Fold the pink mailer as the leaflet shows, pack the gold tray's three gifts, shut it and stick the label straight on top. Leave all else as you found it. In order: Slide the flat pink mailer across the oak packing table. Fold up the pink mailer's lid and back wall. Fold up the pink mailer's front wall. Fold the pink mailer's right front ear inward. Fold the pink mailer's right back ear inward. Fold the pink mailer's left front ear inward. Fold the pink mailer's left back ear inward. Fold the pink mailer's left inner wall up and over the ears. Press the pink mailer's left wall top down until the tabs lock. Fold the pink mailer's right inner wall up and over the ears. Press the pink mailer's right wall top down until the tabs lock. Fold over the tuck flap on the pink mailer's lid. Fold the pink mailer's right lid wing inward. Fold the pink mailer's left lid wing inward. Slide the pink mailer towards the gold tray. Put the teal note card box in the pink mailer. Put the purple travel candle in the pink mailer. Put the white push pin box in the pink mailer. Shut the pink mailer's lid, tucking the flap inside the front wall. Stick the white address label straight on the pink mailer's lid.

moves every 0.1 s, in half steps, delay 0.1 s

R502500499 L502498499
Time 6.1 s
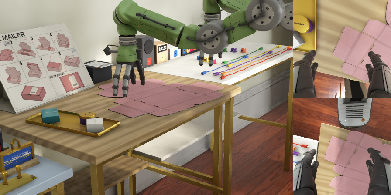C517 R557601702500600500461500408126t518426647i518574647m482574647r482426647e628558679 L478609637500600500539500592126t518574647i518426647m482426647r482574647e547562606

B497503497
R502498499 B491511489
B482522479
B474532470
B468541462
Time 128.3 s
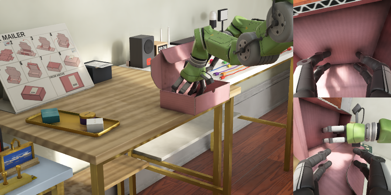C517 R542599679428544447486415449055t518465646i518535647m482538647r482464647e628563649 L529628661476593529423500436061t517541646i518464645m482461646r482539646e572565572

Rm500489499
hold
Rm500490499
R497502503
R498500501499500498500
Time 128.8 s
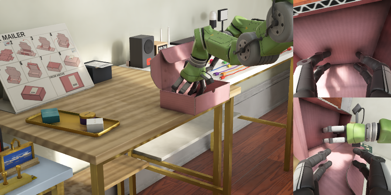C517 R542599679428544447486415449055t518465646i518535647m482536647r482464647e628563649 L529628661476593529423500436061t517541646i518464645m482461646r482539646e572565572

R503494497502498499500
R514480491507492502500
R526468487511488504500
R538464493514482504500m500495499
R549466506517478502500m500497499
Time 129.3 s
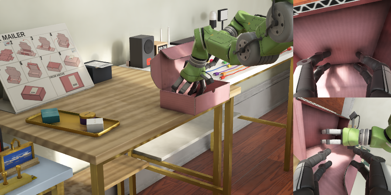C517 R548593677431547444493419441055t518465646i518535647m482530646r482464647e631561647 L529628661476593529423500436061t517541646i518464645m482461646r482539646e572565572

R554482538517476502500m500499500
R556498568517476502500m500504501
R555510587517476499500m500506501
R553514591518476500500m500506501
R544518573527472504500m500504500
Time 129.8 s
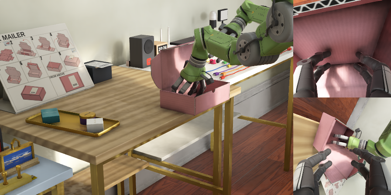C517 R562592691442554439507429430055t518465646i518535647m482533647r482464647e629556657 L529628661476593529423500436061t518541646i518464645m482461646r482539646e572565572

R533520548537468511500
R519520523543466514500
R506516508540468514500
R500510500525478508500
hold
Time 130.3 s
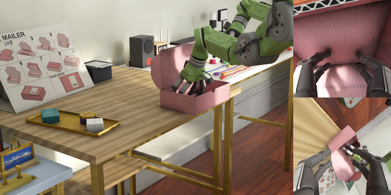C517 R569597700452567444536457417055t518465646i518535647m482536647r482464647e628555665 L529628661476593529423500436061t518541646i518465645m482461646r482539646e572565572

hold
hold
R484508513513484510500
R470514527528468521500
R456514538530464524500
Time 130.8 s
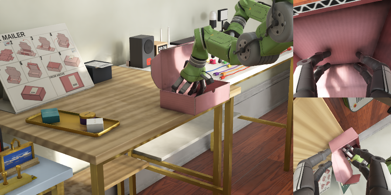C517 R566599703454569445550469419055t518465646i518535647m482536647r482464647e626557667 L529628661476593529423500436061t518541646i518465645m482461646r482539646e572565572

R451512545525468524500
R462508536517478517500
R478506518509490508500
R491504505505498503500
R496500501
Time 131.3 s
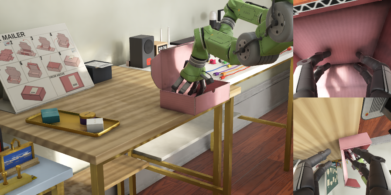C517 R559601710454571446567487427054t518465646i518535647m482536647r482464647e620556674 L529628661476593529423500436061t518541646i518465645m482461646r482539646e572565572

R498500501500500500500
hold
hold
R478506479
R462510459500498500500
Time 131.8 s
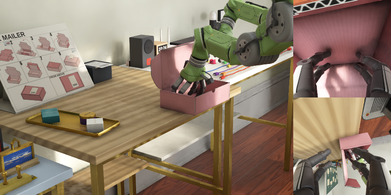C517 R557601708454571446567488426054t518465646i518535647m482536647r482464647e620557673 L529628661476593529423500436061t518541646i518465645m482461646r482539646e572565572

R472512450
R497510456
R520508461497504497500
R531504465495508494500
R529500463494512492500
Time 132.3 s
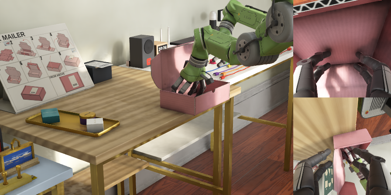C517 R558603697454571447565485425054t518465646i518535647m482536647r482464647e623562663 L529628661476593529423500436061t518541646i518464645m482461646r482539646e572565572

R524498460491516489500
R513496456491520486500r500502499
R501496453491524486500r500504499
R489496452493524488500r500506499
R481496451494524489500r500507499
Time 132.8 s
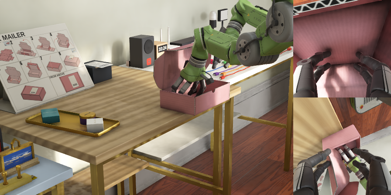C517 R561602687452573451548475416054t518465646i518535647m482536647r482460647e628565653 L529628661476593529423500436061t518541646i518465645m482461646r482539646e572565572

R470498457498520491500r500508499
R463500463499516493500r500508499
R456500471501512494500r500508500
R453502477505510496500r500507500
R453502487507510499500r500506500
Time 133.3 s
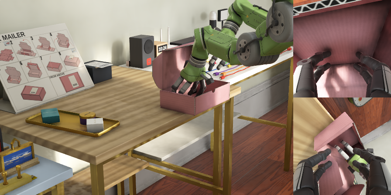C517 R553601677450576459531472409054t518465646i518535647m482536647r482465646e630568644 L529628661476593529423500436061t518541646i518465645m482461646r482539646e572565572

R455504495508510501500
R457504501508508504500r500501500
R461504506508508506500r500499500
R468506508508508506500r500497501
R475504505507506505500r500496501
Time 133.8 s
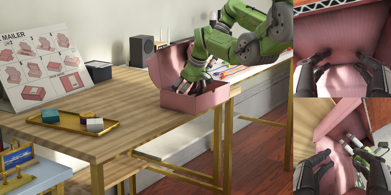C517 R542602677445577469524479405054t518465646i518535647m482536647r482470646e628570642 L529628661476593529423500436061t518541646i518465645m482461646r482539646e572565572

R484504503505502503500r500495501
hold
Rr500495500
Rr500495500
Rr500495500
Rr500494500
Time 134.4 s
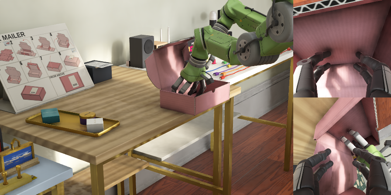C517 R540602677443577473523483404054t518465646i518535647m482536647r482467647e628571641 L529628661476593529423500436061t518541646i518464645m482461646r482539646e572565572

hold
Rr500494500
hold
R500500503499500498500
R501500502
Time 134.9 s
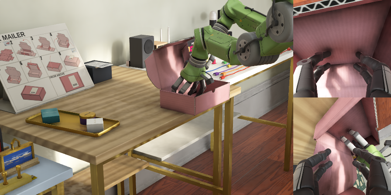C517 R540602677442577473523483404054t518465646i518535647m482536647r482465646e628571641 L529628661476593529423500436061t518541646i518464645m482461646r482539646e572565572

R507502499497498497500r500495501
R524500491494496492500
R537496483490496488500
R543496480489496486500
R545496479489494486500r500499500
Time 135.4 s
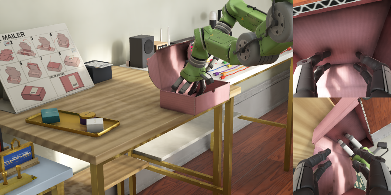C517 R545601675447579469523478405054t518465646i518535647m482536647r482462647e629570641 L529628661476593529423500436061t518541646i518464645m482461646r482539646e572565572

R545496479489494486500r500501500
R546494481489496483500r500502499
R544494487493502475500r500503499
R539494494496508470500r500503500
R530496499499512467500r500502500e496484501 Le502508493
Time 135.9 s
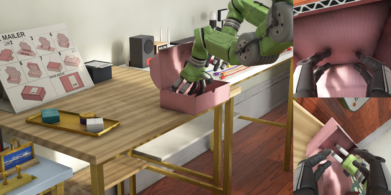C517 R559599670461584461519466408054t518465646i518535647m482536647r482463646e632565638 L529628661476593529423500436061t518541646i518464645m482461646r482539646e572565572

R523496502500514472500e496486501
R514498504502510480500e496486501 Le502514493
R507500502501504489500e499488498
hold
hold
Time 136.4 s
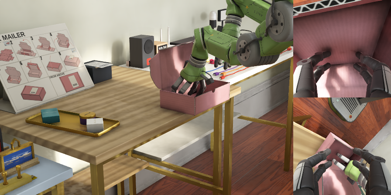C517 R564598670474590465505464407054t518465646i518535647m482536647r482464647e631562638 L529628661476593529423500436061t517541646i518464645m482461646r482539646e572566572

R498502501499500498500
hold
hold
R494506502505508496500t500497500i500503500m500503500r500498500 L502524490
R493510503509518492500t500492500i500508500m500507500r500493500 L502512490
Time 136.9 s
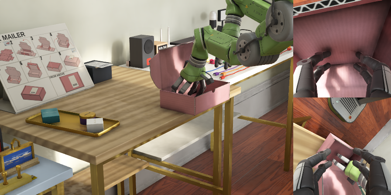C517 R564599670474590464504464407054t518465646i518535647m482536647r482464647e631562639 L529628661476593529423500436061t517541646i518464645m482461646r482539646e572566572

R493512503511522491500m500507500 L504494492
R493510501509522492500i500505500 L507474489t501495500i500509501m500507500r500492500
R494510499509524492500 L516442482t501485498i500525496m500523496r500476496
R496510501512524493500 L529420472500502500500t500481496i500528493m500528493r500471493
R493514501515532493500 L531416462499506498500t500501501i500493501m500496501r500504501
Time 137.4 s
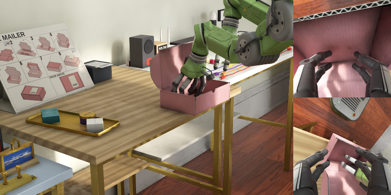C517 R562602672476594476484472405069t518457646i518543647m482542647r482458647e632564636 L530622659477593529423500436047t518534646i518471646m482469646r482531646e573564569

R484520500521540494500 L522422457499510493500t500509502m500485503
R470526491524540498500 L497444448499522483500i500481504
R455526483527534504500 L475468443499534473500
R450520476523522507500 L464482439500540469500r500503500
R452512472520508509500 L462486441503540469500
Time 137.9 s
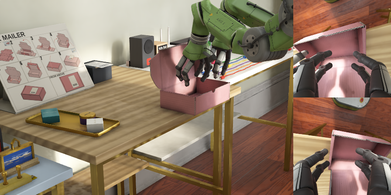C517 R556607671475597502453490412070t518457646i518543647m482543647r482457647e634569631 L533605647492595531414509449053t518535647i518466647m482466646r482534647e574560562

R452510469519500510500 L464488447509538472500
R456510471516500510500 L469490453508534475500
R475506482509500505500 L481494467505522483500
L489496483502512490500
L498498494
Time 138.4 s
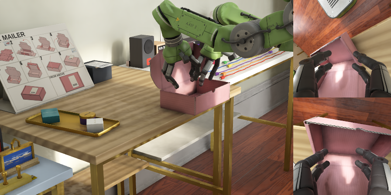C517 R544610665469593518450500413070t518457646i518543647m482543647r482457647e633572628 L525603635524591534408532479054t519535647i518465647m482465646r482535647e566556562

R502500499500500503500
hold
hold
hold
hold
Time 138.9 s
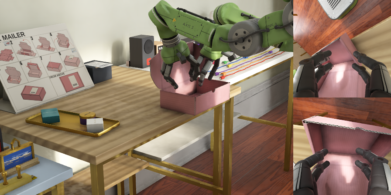C517 R544610665468593518450500413070t518457646i518543647m482543647r482457647e634572628 L524602634527590533408534481054t519535647i518465647m482465646r482535647e565556563

R504498499
hold
L503500500
hold
hold
hold
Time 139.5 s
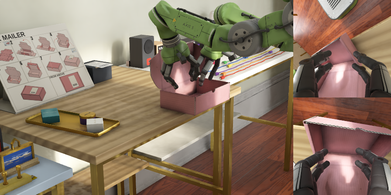C517 R544610665468593518450500413070t518457646i518543647m482543647r482457647e634572628 L524603634527590533408534481054t519535647i518465647m482465646r482535647e565556563

R486536514 L475494485514514499500
R471572531 L450488471527528496500
R471580534 L438486465533532493500
R476568527 L439488467535532495500
R487550513 L440490471536532499500
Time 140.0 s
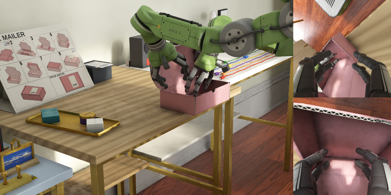C517 R538625671469593518450500413070t518457646i518543647m482543647r482457647e629575631 L513600628539580546408539510054t519535647i518465647m482465646r482535647e556555562

R498536504 L442490480535532505500
R503530500 L442494498532532510500
R504540502 L441502517528532516500
R504542502 L443508531524530519500
Rt500501501i500501502 L449510539516526520500
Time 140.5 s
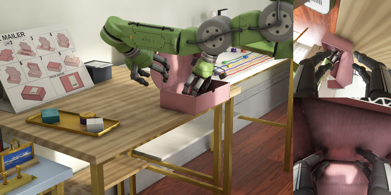C517 R537628672467593518450499413070t518456646i518542645m482543647r482457647e628575631 L498599628547570554414522547054t519535647i518465647m482465646r482535647e539553566

L464510532510518515500
Rt500501502 L481506521505510509500
Ri500502503 L493504511
Rt501501502 L497502505500500503500
Ri500502503
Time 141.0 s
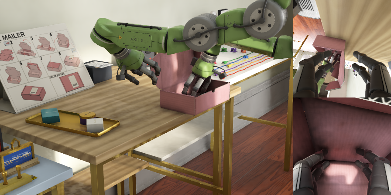C517 R537628672468593518450500413070t518457646i518542645m482543647r482457647e627575631 L493600632547570553418513556054t519535647i518465647m482465646r482535647e533552569

Ri500502503
Ri500502503
Rt501502501
Ri500503503 L498502507
L495504509
Ri500503503
hold
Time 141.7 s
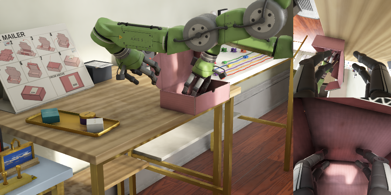C517 R537628672468593518451500413070t518457647i518542646m482543647r482457647e627575631 L492600633546571553418512555054t519535647i518465647m482465646r482535647e533552569

Ri500503503
Rt501502500 L497502505
hold
Ri500504503 L511506520
L530510540500502500500
L540514537
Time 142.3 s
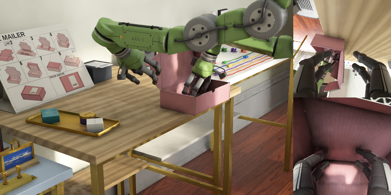C517 R537628672467593517451499413070t518457647i518542646m482543647r482457647e627575632 L494601635546571553418512555054t519535647i518465647m482465646r482535647e534553570

L542514517
L541512493497498497500
L536506478497494493500
L537502475494488492500
L539500481491484492500
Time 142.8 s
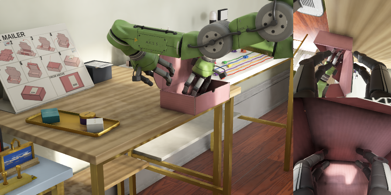C517 R537628672467593517451499413070t518457646i518543647m482543647r482457647e627575632 L507602635546571554416516551054t519535647i518465647m482465646r482538647e546558566

Rt502501501i500504502 L543498493490480490500
L545498505488478489500r500495499
L545498515487476490500r500492499
Rt501502501i500504502 L544498526488476492500r500491499
L540498537491480495500r500490499
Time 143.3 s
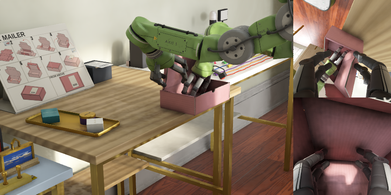C517 R536628672467593517451499413072t519456647i518544647m482543647r482457647e627575632 L518601635539574555408527529054t519535647i518465647m482465646r482540646e559561561

L534498545493484498500
Ri500502502 L525500549494486499500r500490500
Rt500502500 L516502551496488501500
R507544499500502497500i500501502 L506504552497490505500r500493500
L499504550499492508500
